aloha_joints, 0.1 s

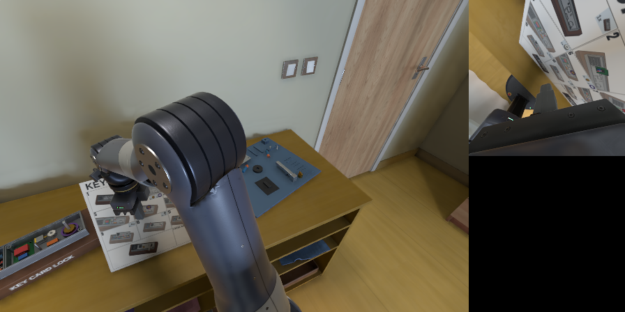R joints -16 28 87 0 66 -43, 480 121 200, 0 0 -100, 85 -52 0, 0. Torso joints 478. Base. Camera 12 107 734, 64 -43 -64, -55 -83 0
[-0.279, 0.483, 1.511, 0.002, 1.147, -0.744, 0.00, 0.478, 0.000, 0.000, 0.000]

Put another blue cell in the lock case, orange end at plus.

[-0.279, 0.482, 1.512, 0.002, 1.147, -0.744, 0.00, 0.478, -0.010, -0.064, 0.000]
